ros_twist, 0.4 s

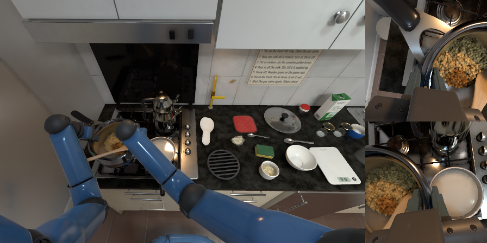R 557 209 263, 49 5 -87, 7 -100 -2, 24. L 543 430 264, 37 -2 -93, 2 -100 3, 23. Base. Head 0 50. Camera 110 3 911, 64 0 -77, 0 -100 0

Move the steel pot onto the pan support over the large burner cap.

right_twist: {linear: {x: 0.042, y: 0.070, z: -0.099}, angular: {x: 0.00, y: 0.00, z: 0.03}}
right_gripper: {position: 0.000}
left_twist: {linear: {x: 0.035, y: 0.070, z: -0.099}, angular: {x: 0.00, y: -0.01, z: 0.03}}
left_gripper: {position: 0.000}
cmd_vel: {linear: {x: 0.000, y: 0.000}, angular: {z: 0.000}}
head: {pan: 0.00, tilt: 0.00}
